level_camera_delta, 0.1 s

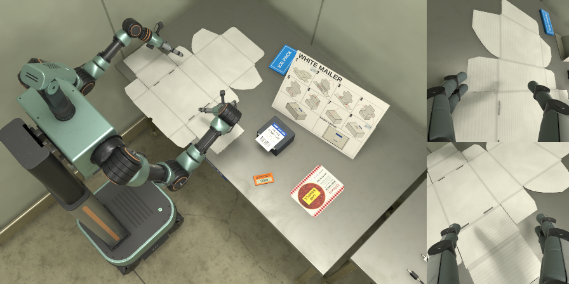R -45 1778 932, -21 80 56, 97 11 20, 126, tips 0 -75 146, 12 74 147, -12 74 147. L -252 1795 1240, 65 76 3, 57 -46 -68, 106, tips 0 62 146, 12 -61 147, -12 -61 147. Base. Camera 2672, -3 92 40, 100 4 0

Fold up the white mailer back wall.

R497506521495523520500t500500500i500500500m500500500 L500500500501500500504t500503499i500498499m500498499 B500500500
